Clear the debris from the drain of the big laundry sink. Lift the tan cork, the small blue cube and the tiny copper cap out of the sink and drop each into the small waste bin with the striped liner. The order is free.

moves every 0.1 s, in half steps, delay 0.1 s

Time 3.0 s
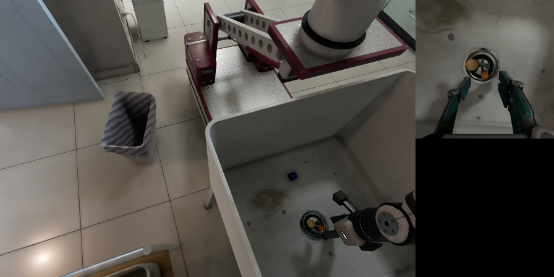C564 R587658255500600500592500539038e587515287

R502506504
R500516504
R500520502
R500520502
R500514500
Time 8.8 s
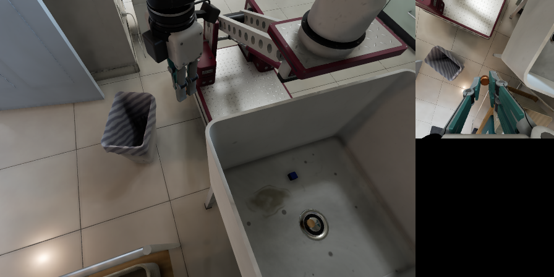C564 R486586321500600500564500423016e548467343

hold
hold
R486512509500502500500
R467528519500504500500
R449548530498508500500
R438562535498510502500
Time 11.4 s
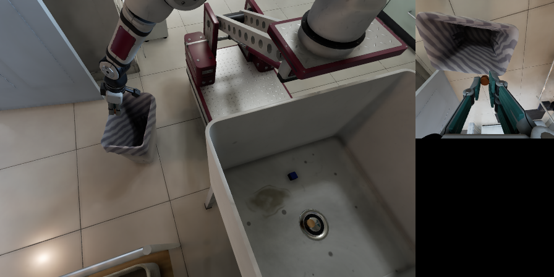C564 R407684373463593498505500400016e488565369

R499574534
R503556526500500506500
R505542518
R505528512
R504512506
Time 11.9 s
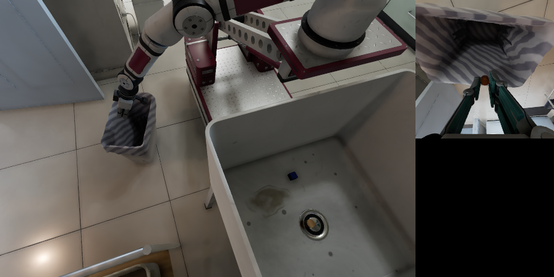C564 R407702380458591499503500400016e492583375

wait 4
R500496500
hold
R500496500
hold
hold
R500494500498500500525
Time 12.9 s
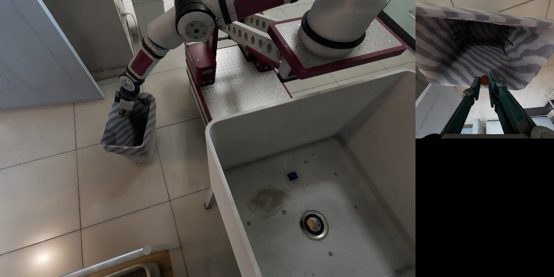C564 R407703381458591499504501400016e492584375

R500490498
R496472492
R495450482
R495420468
R500400456
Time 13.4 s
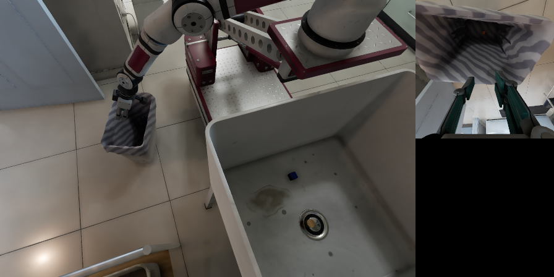C564 R406696378458591498504500400042e489571373

R508386448
R518382447
R528384445
R536386444
R543388442502498496500
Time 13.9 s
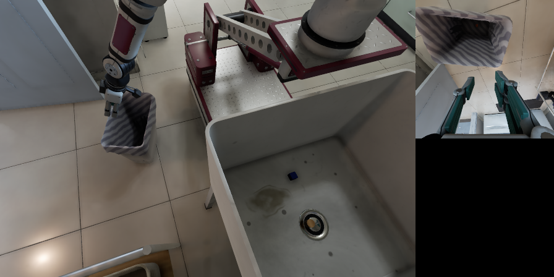C564 R411666363457590498504500400042e489536363

R548396444502498494500
R555396442500496494500
R561396443500496492500
R563400443500496490500e563410431
R565400439500496492500
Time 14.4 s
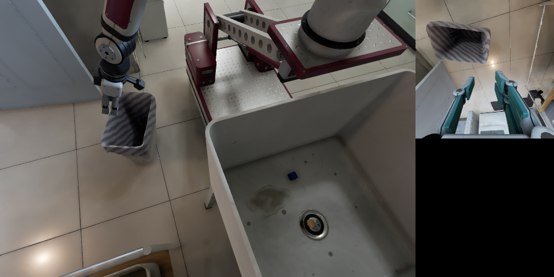C564 R425638347462592497507500400042e502508348

R568404443500496492500
R572408443502496490500
R574412443502496490500
R577414441500494490500
R581412441500494490500
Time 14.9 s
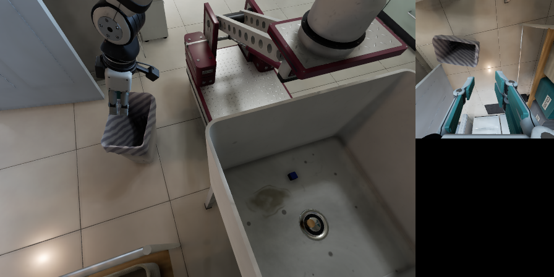C564 R445613330469595496512500401042e525487334

R580418443502496490500
R587418440503494488500
R587424442503494488500
R593426440502494490500
R595434442502494490500
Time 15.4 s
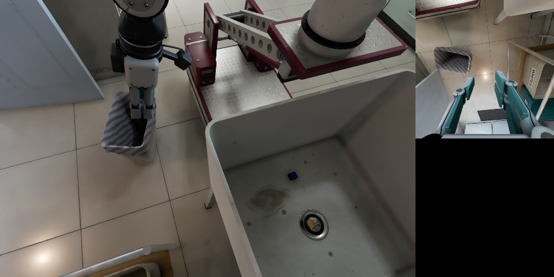C564 R468591314478597496517500402042e549473329

R601440442502494490500
R607448442503496488500
R610464445502496490500
R612482449502494490500
R616504455502494490500
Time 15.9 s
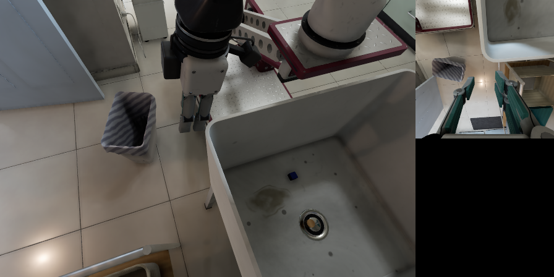C564 R497579298486599497523500403042e570465332

R616526465502494490500
R611548475502494492500
R603566484502496492500
R596580492502496492500
R588588500502496492500
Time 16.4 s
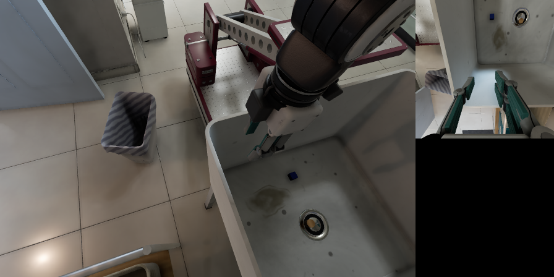C564 R527592290494600499527500404042e578467326

R582592503500496492500
R580598507500496494500
R576598509500498496500
R574600511500498496500
R570602513
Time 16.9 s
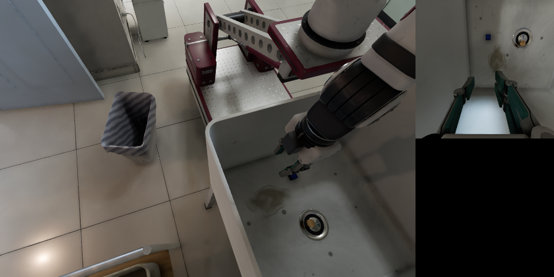C564 R550620291499600501530501405042e575479311

R568600513
R566598513
R560588513
R552576510
R540560508
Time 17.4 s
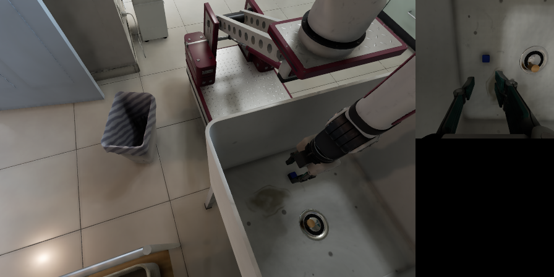C564 R567648294499600501531501405042e561501297

R530544505
R520528505
R510512504
R502502502
hold
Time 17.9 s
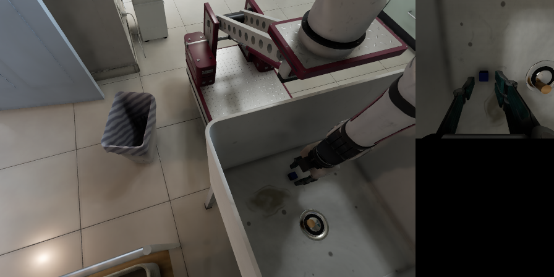C564 R573657295500600500531501405042e558510293

hold
R502498504
R504502506
R502510506500498500500
R500516504
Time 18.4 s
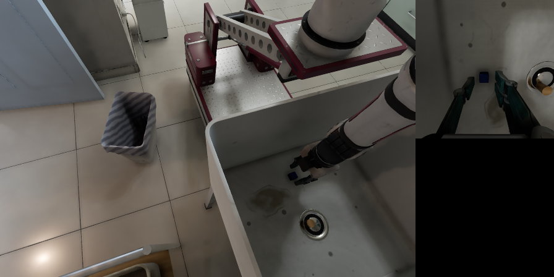C564 R574659296500600501531501405042e557512292

R500518502
R500518500
R500514500
R500508502
R500502502
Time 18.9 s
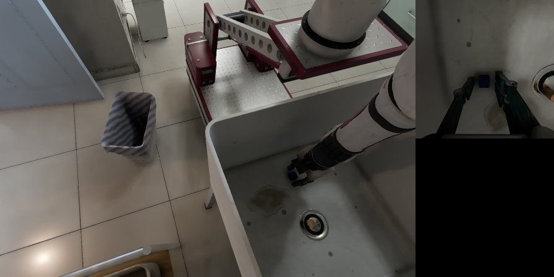C564 R574664296500600501532501405042e555517291

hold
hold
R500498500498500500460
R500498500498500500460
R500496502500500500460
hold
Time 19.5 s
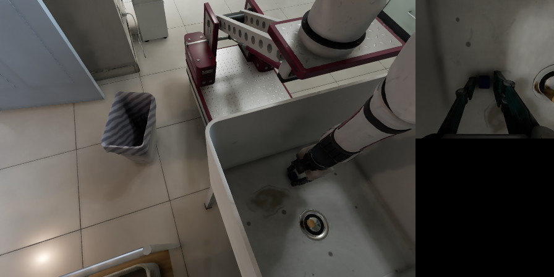C564 R574664296500600500532500405021e554518291

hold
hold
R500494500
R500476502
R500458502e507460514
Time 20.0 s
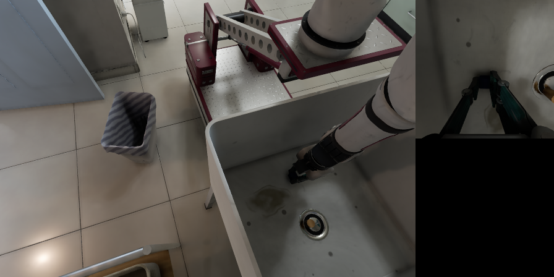C564 R574662296500600500532500405021e555515291

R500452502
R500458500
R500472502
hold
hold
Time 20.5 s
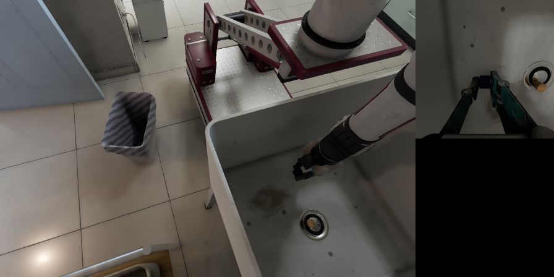C564 R574654296500600500532500405022e558506295

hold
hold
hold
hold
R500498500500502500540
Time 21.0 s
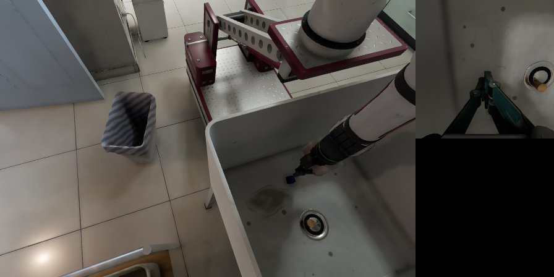C564 R574654296500600500532500405000e558507295

R496506496500510500540
R492512490500516500540
R492512490500514500531
R494508492500512500500
R496502496
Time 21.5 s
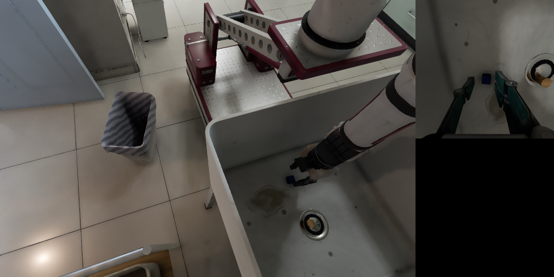C564 R572657294500600500521500402042e557510293

hold
hold
hold
R498500500500504500500
R494504498500508500500
R496510498
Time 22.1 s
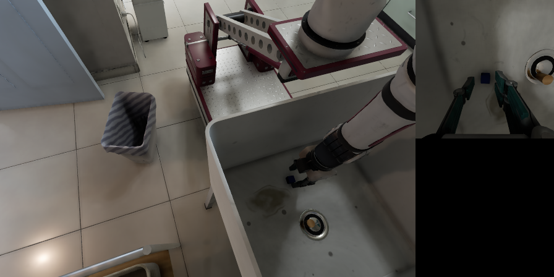C564 R571658293500600501517501401042e556511293

R498516500
R500518502
R500516502
R500514502
R500508500
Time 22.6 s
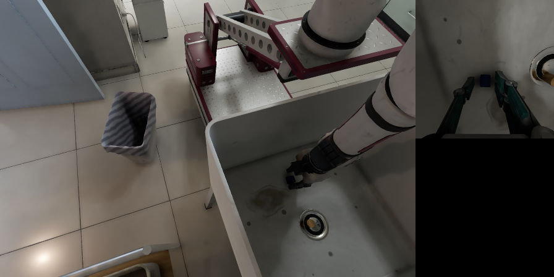C564 R571663293500600501517501401042e553516292

R500502500
hold
hold
R500502500
R498508500
hold
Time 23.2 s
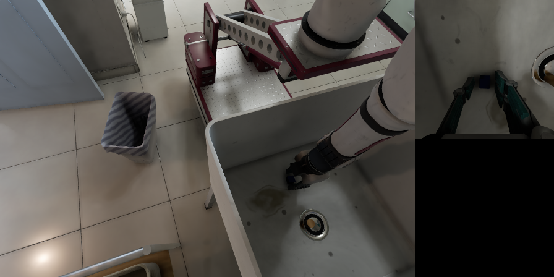C564 R571665293500600501517501401042e553518291

hold
hold
hold
R500498502498500500460
R500498502498500500460
R500496502500500500464
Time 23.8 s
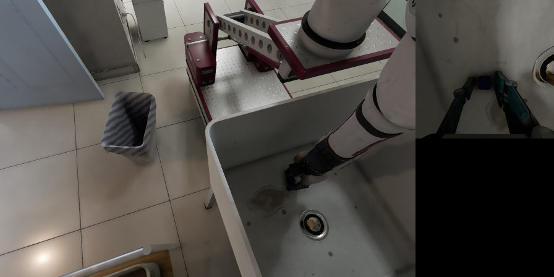C564 R571666293500600500517500401027e551519291

hold
R500494502
R500476502
R500458500
R500452500
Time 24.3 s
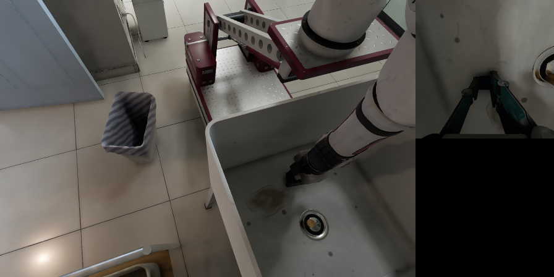C564 R571663293500600500517500401021e553514293

R502456502
R500472502
hold
hold
hold
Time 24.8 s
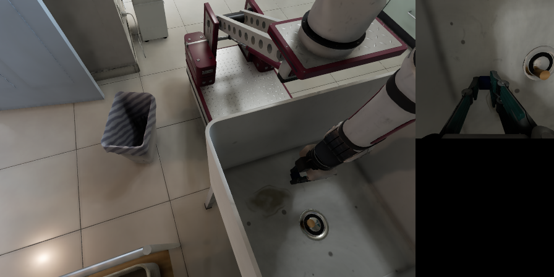C564 R571656293500600500517500401021e557508294

hold
R486476499
R468454499
R450428498
R440414497
R432400497
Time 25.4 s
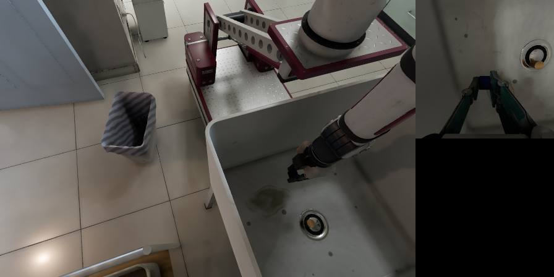C564 R563644293500600500517500401021e562493302

R430396495
R428394495
R428396497
R426396499502500504500
R424394499502502506500
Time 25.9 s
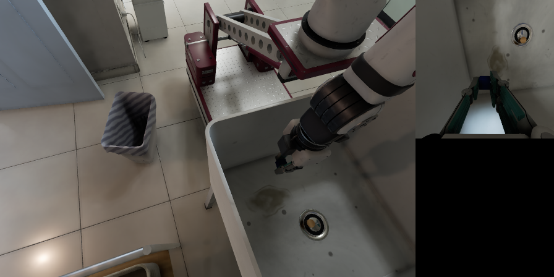C564 R543616291500600499517499401021e576475316

R422398501500502506500
R418400502500502508500
R412404506500502508500
R409414512500502508500
R399424522500502508500
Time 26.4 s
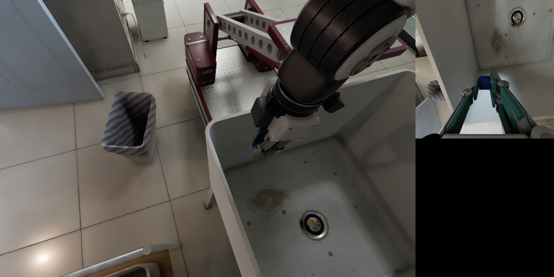C564 R521589292494600499515500401021e577466328

R393440529500502510500
R388470537500502510500
R386494547500504510500
R388518555498504510500
R393536558498502510500
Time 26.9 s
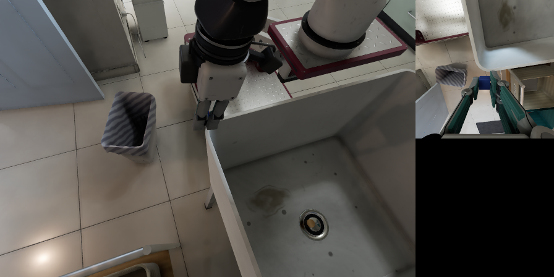C564 R491580302486599499512500401021e564469328

R397550558499502512500
R403558558499502512500
R409564558497504512500
R415566558497504512500
R417574559498502510500
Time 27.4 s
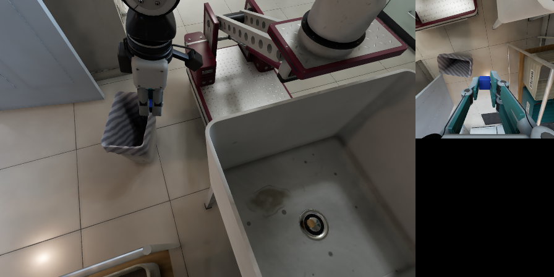C564 R464596318477597498509501400021e541479327

R420574557498502510500
R419578559497502512500
R426578555497502512500
R428584557498504510500
R430586557498504510500
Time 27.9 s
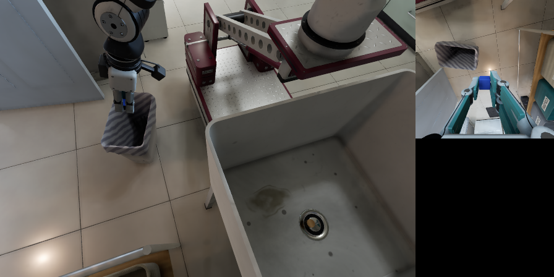C564 R442618333469595498507500400021e516495336

R430586557500502510500
R434588555500502510500
R438592555498502508500
R439592557498502508500
R444592556498502508500
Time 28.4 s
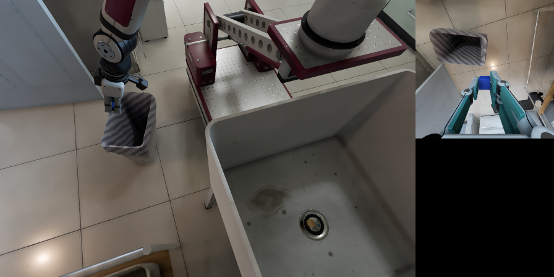C564 R421645351462592499504500400021e497518351

R450596554498502508500
R454600556
R460602556500500506500
R468604555
R474604553
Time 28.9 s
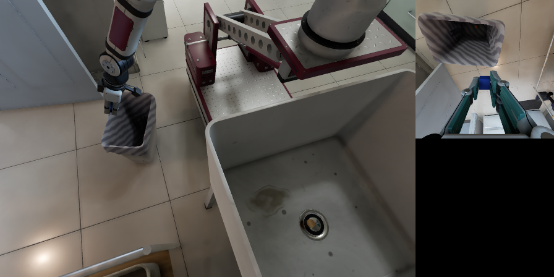C564 R409671365458591499503500400021e488548365

R482604551
R492598548
R498582536
R505568528
R507548520
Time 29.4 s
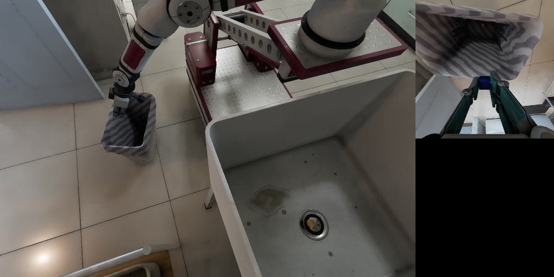C564 R406699379458591499503500400021e491578374

R505532514
R504516506
hold
R500496500
hold
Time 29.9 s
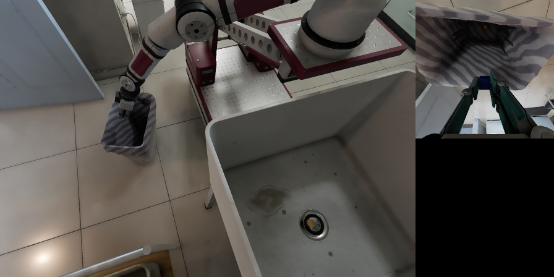C564 R407704381457590499504500400021e492584376

R500496500500500500522
hold
R500490498
R498472490
R495450480
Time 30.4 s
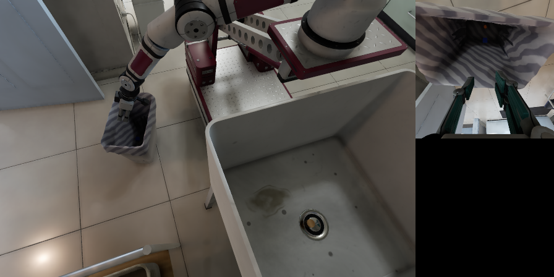C564 R406701380457590499503500400043e491581375

R498422464
R502398452
R510384446
R520384445
R531382441
